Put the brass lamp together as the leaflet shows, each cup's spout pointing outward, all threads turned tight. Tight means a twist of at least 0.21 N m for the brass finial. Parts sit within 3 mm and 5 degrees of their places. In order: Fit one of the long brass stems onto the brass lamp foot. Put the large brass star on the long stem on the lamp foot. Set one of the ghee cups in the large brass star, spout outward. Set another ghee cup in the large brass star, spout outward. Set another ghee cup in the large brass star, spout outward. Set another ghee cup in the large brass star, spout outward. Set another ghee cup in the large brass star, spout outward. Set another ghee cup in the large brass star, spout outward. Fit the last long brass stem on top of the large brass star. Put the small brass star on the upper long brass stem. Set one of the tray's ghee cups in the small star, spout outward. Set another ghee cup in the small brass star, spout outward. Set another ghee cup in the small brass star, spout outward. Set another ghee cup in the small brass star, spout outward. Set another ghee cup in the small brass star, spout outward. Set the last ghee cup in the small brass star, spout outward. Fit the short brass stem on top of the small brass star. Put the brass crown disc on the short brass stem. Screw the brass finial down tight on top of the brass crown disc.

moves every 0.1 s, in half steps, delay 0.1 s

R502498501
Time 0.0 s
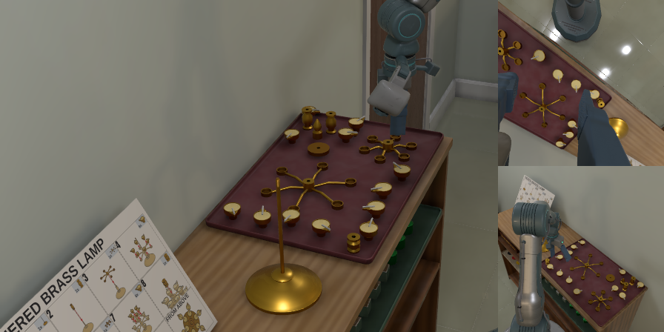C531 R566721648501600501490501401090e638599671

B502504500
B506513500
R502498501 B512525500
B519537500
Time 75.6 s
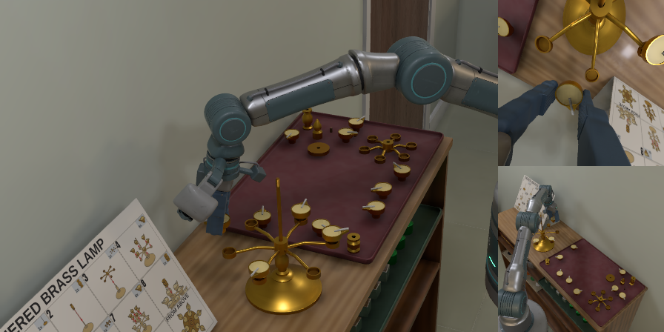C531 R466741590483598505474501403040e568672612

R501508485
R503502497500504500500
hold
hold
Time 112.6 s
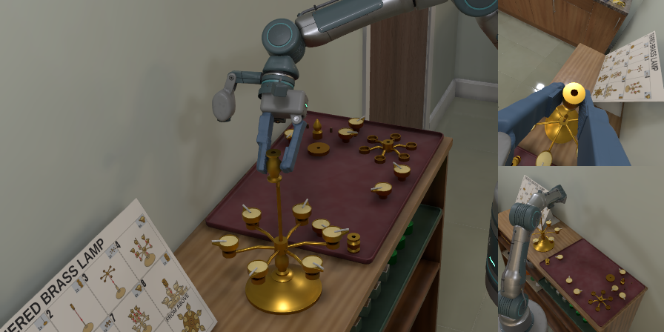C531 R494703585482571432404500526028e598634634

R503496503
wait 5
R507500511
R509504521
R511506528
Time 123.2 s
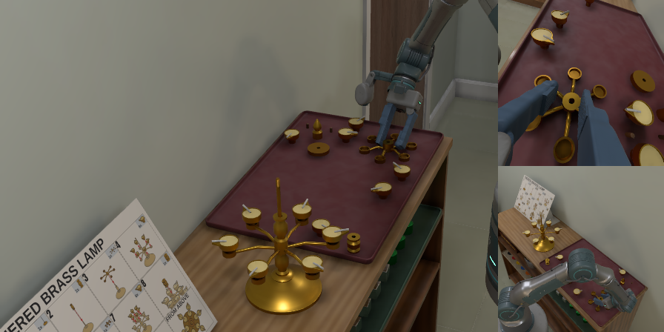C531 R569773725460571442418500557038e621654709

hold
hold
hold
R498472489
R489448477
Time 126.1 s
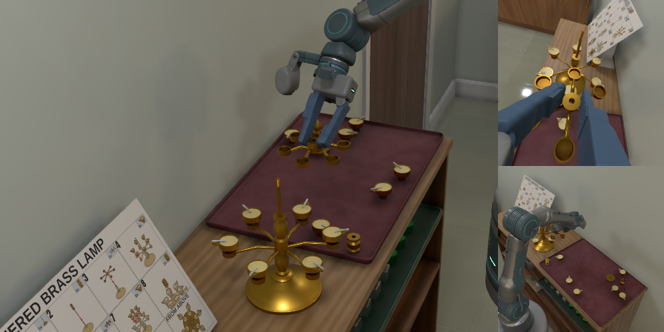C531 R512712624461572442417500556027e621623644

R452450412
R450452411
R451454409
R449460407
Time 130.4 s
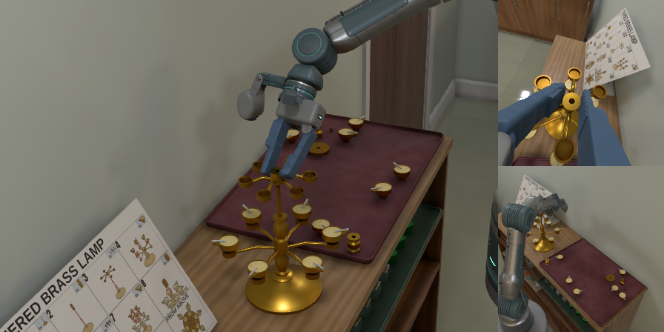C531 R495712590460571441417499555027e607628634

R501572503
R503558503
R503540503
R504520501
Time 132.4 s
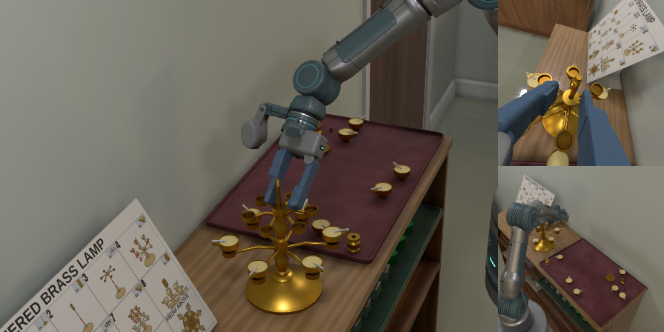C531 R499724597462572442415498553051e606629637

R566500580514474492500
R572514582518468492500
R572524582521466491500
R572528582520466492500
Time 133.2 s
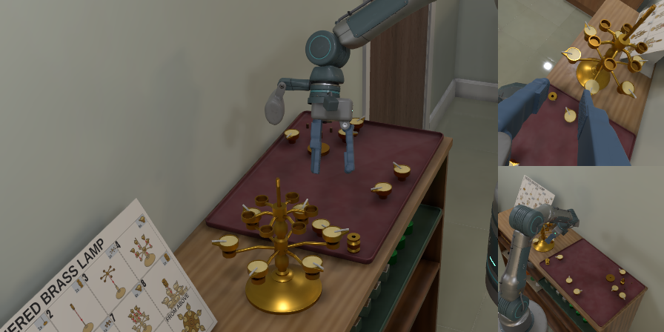C531 R525731627492586450401498514052e611627646

R569534579522464498500
R567534578522466498500
R567534578523466500500
R564534579523464502500
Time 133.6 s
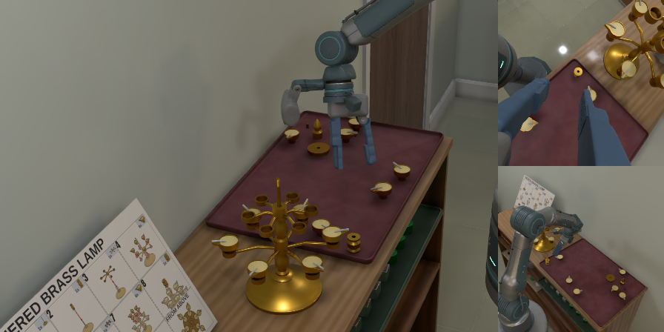C531 R540739645504593464401499486052e614626649

R566534580522464504500
R564534579522464504500
R565534577521466506500
R564534579521466506500
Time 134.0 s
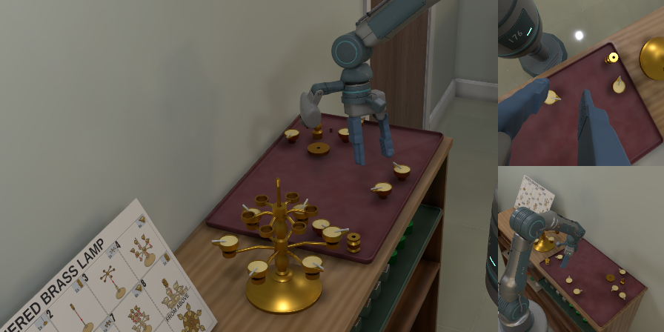C531 R553747661507598479407499462052e618624651

R564536579521464508500
R563538579522464510500
R561544578519466511500
R556548572517468511500
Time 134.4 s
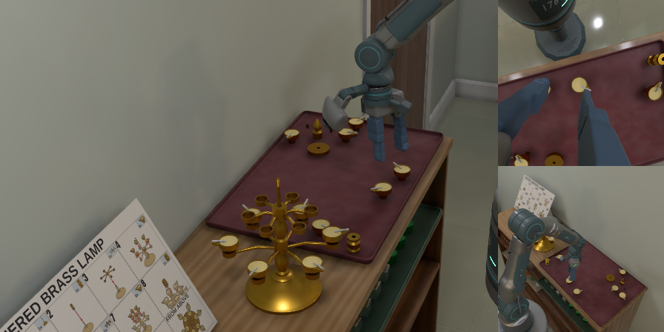C531 R564754675504600492418499443052e623623653

R542546554514476507500
R527538531511486504500
R514524514506494502500
hold
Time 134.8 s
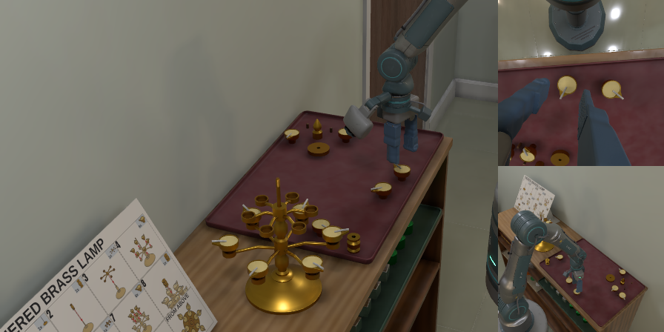C531 R572763685500600499427500432052e623623656

hold
hold
hold
hold
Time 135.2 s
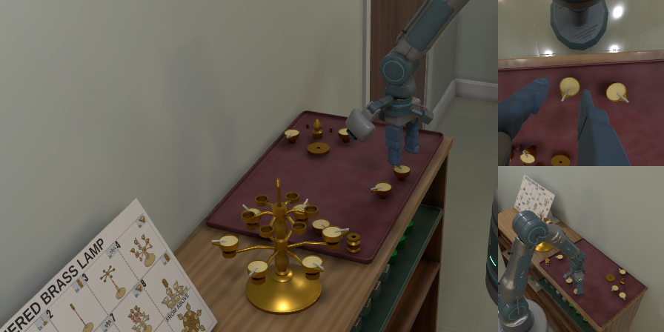C531 R572763685500600500427500431052e623623656

R501498496
hold
R501498496
hold
R501498498
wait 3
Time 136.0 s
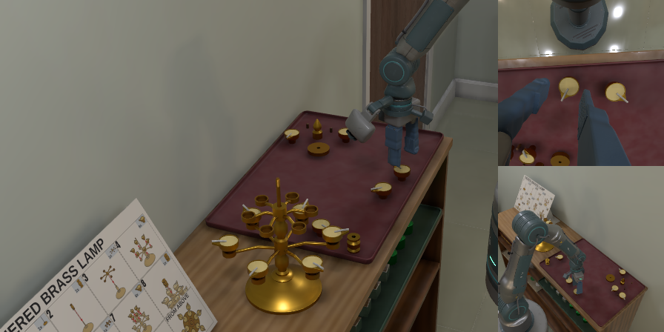C531 R572763685500600500427500431052e622623656

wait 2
R505516498
R505534498
R505546498
R503544499
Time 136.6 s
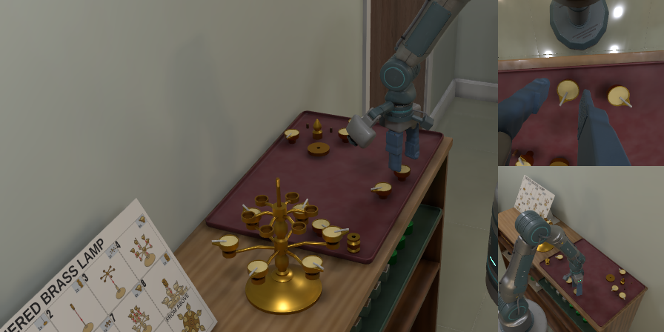C531 R572769685500600500427500431052e618626659

R506532502
R507518505
R508506503
hold
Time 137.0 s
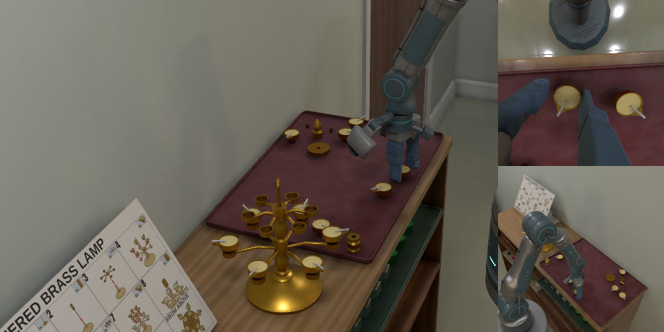C531 R573774686500600500427500431052e615628661

hold
R501498498502498501460
R501498498500498500460
R503498499500500500460
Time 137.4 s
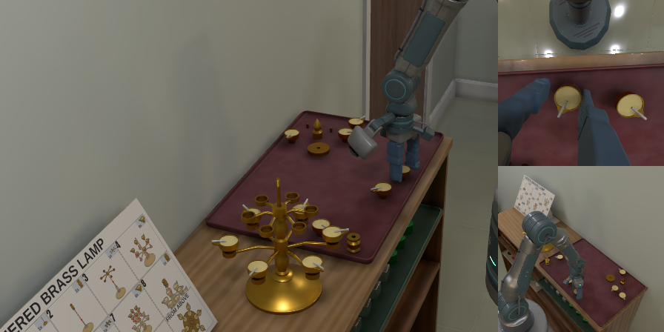C531 R573774685500600500428500431040e615628661

R503498499500502500460
hold
hold
R495474492
R484448481500498500500
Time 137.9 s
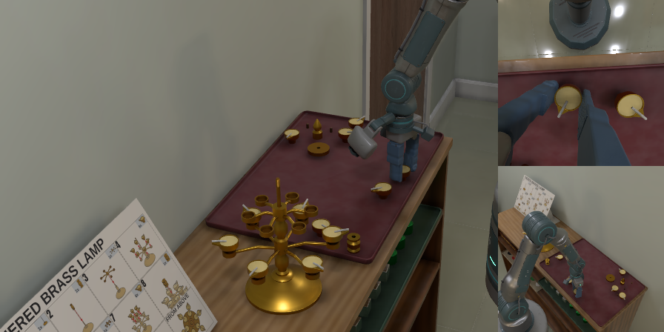C531 R573774685500600500427500431039e616627661

R463436461
R444440443
R431448434
R428452431
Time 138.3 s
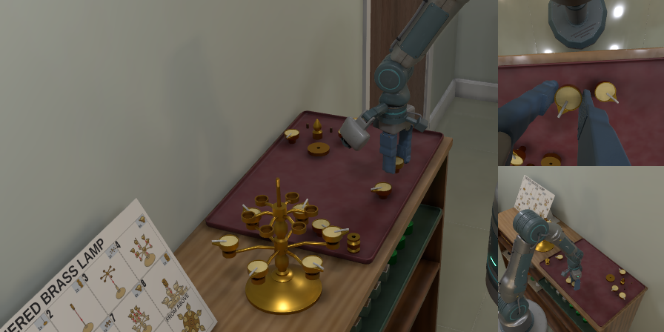C531 R564762677500600501428501431039e619624652

R426456428497498501500
R426458428
R426460428
R426462428
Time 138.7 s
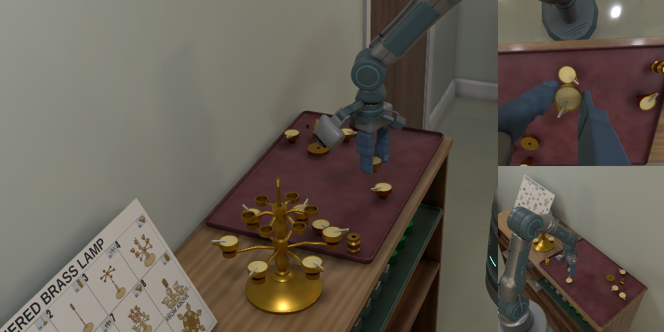C531 R547753662500600501428501430039e616625646

R425462427500498500500
R425462427
R426462428497498501500
R426462430
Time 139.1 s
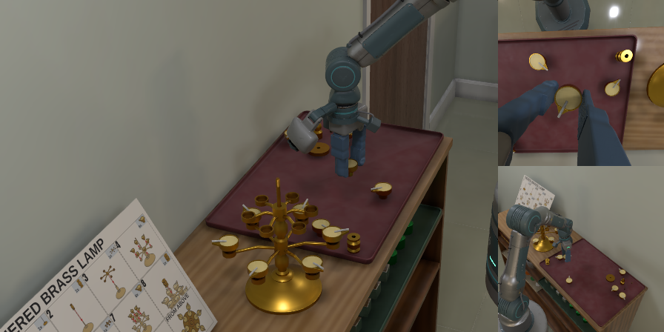C531 R531745647501600501429501430039e609627641

R426462430
R426462430
R428460431499498502500
R428460431
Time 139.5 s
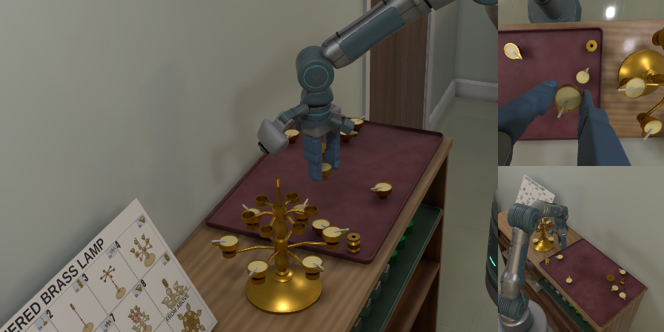C531 R515738633501600501429501429039e601632636

R428462431
R428462431
R428462431498498499500
R428462431
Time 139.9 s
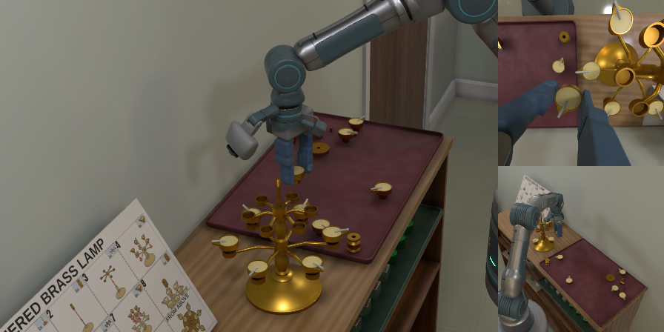C531 R502731620500600501430501429039e590640629

R429464433499498502500
R434464437
R450470451
R467480469
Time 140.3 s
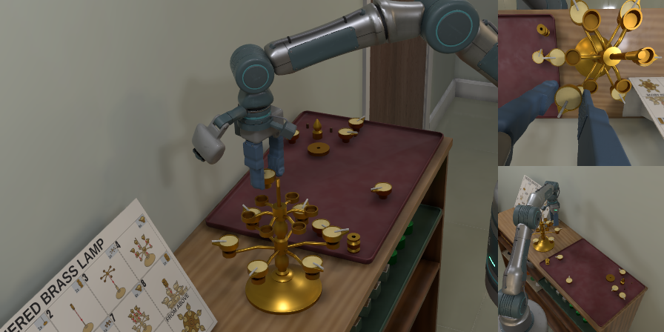C531 R487724607501600501431501428039e579652623

R484488486
hold
hold
hold
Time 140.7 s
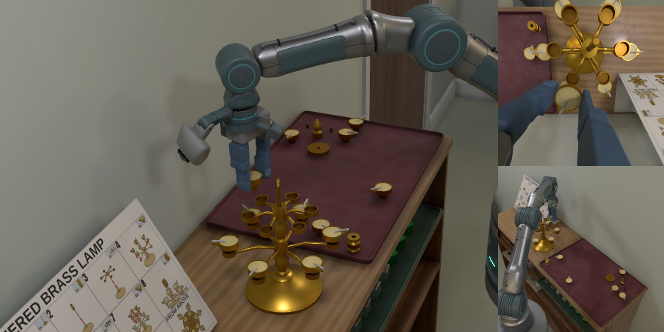C531 R483722603500600501431501428039e577655622

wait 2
R503498503
R502498505
hold
R503496503
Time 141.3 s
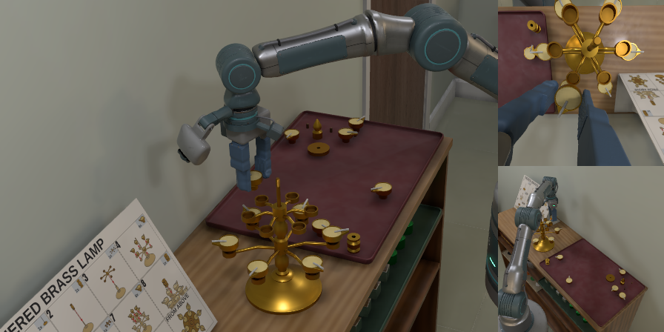C531 R483723604500600501431500428039e577655622

hold
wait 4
R515504495
R524512488
R525514486
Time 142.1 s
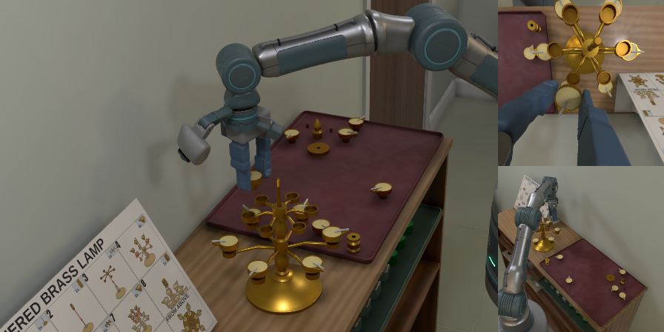C531 R485724603500600501431501428039e579653621

R519512490499500502500
R510514497
R504514500
R502514501
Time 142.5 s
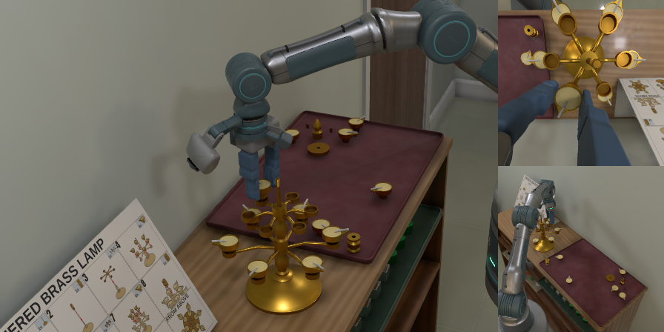C531 R487727601499600500431500428039e580651621

R502512501
R503506503
hold
hold
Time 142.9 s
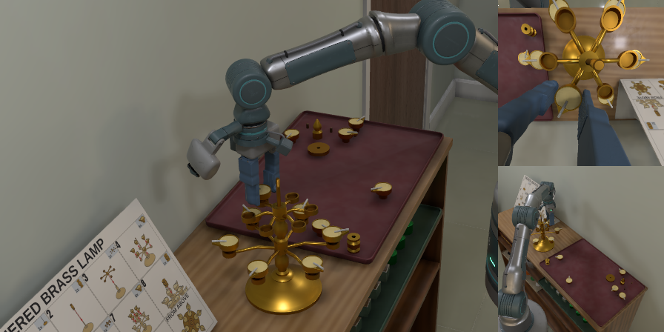C531 R487729601499600500431500428039e580651621

hold
R502500501500500500512
hold
hold
hold
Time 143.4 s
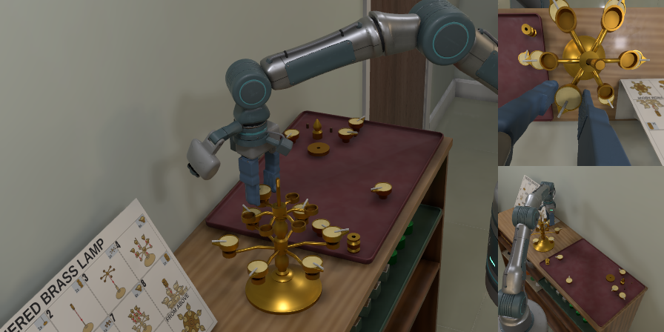C531 R487730601500600500431500428051e580652621

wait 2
R503496503
R503496503
hold
R504496501
hold
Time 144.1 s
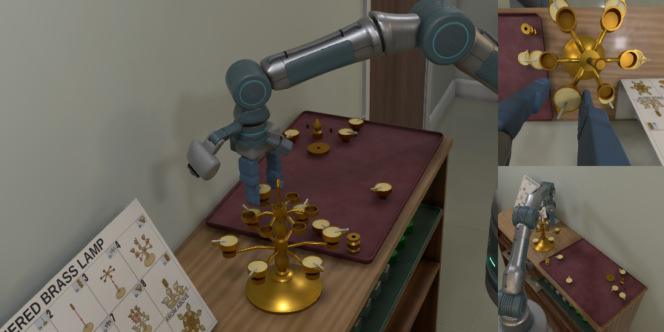C531 R487730601499600500431500428051e580652621

hold
R502474501
R501450498
R501424498
R507420505
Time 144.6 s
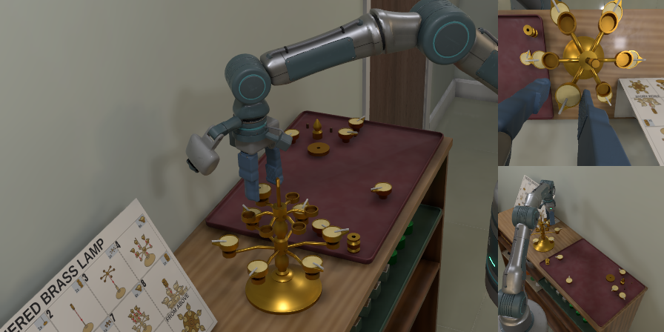C531 R487723600499600500431500428051e580651621

R529452532500510500500
R552496560500522500500
R568528576498528499500
R570538577498530499500
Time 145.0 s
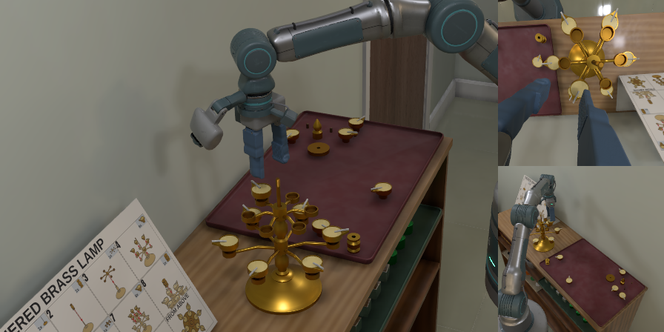C531 R494717608499600500424500435051e589641626

R568548574501530498500
R565556573501528498500
R560566567501526498500
R553578558500522500500
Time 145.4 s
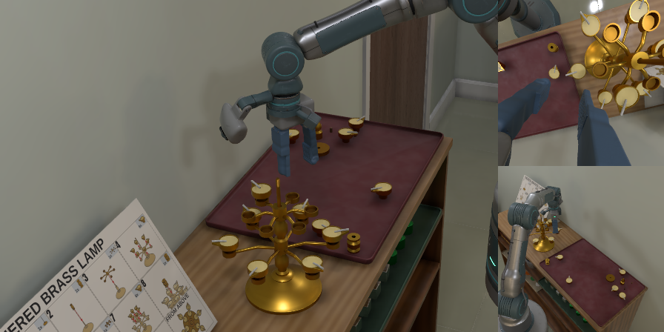C531 R507728623500600500412500452051e598634633

R542590548500518500500
R533598538500514500500
R524602526503510499500
R517598517503506499500
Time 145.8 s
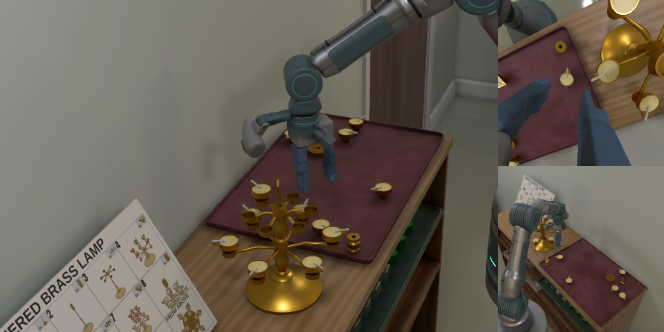C531 R516750632500600500407500464051e596635635

R510578508
R505554504
R504526501
hold
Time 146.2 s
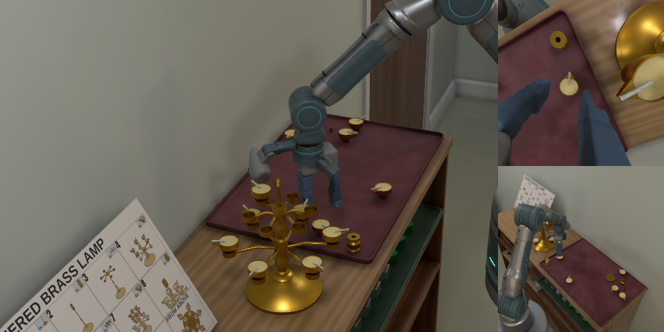C531 R517763633501600500406501465051e591639635

hold
hold
hold
R501498498
hold
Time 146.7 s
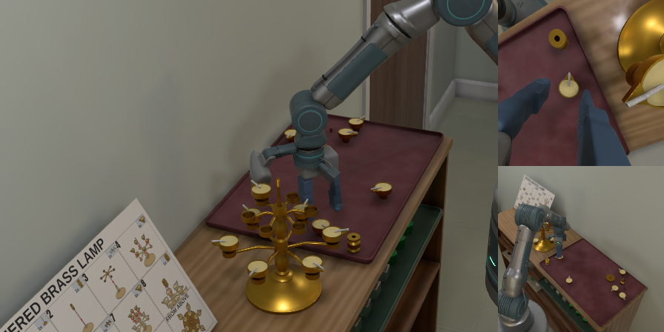C531 R517763633500600500406500465051e591639635

R501498498
hold
hold
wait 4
R503516503
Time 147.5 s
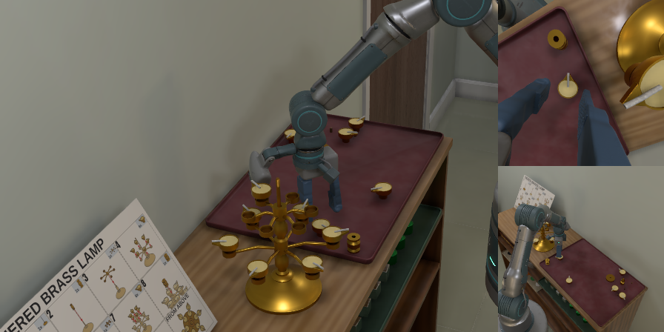C531 R517763633500600500406500465051e591639635

R504536506499502502500
R504548506
R503542503
R506532502
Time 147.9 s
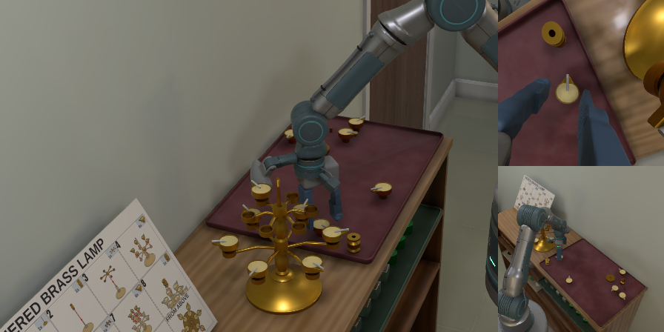C531 R517772634500600500406500466051e587642636

R508518503
R508508503
hold
hold
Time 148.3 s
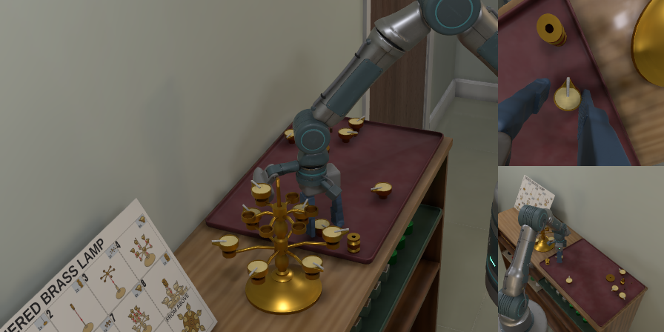C531 R518775634500600500406500466051e586643636

R502496501500500500460
R502496501500500500460
R502498501500500500460
R502498501500500500460
R502498501500500500490
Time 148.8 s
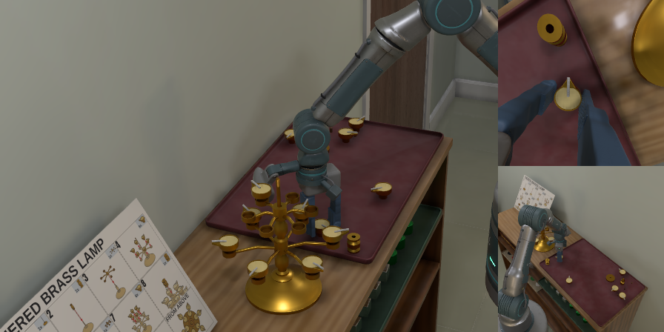C531 R518774634500600500406500466039e586643636

R502498501500500500490
R502498501500500500490
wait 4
R503470499
R503440499
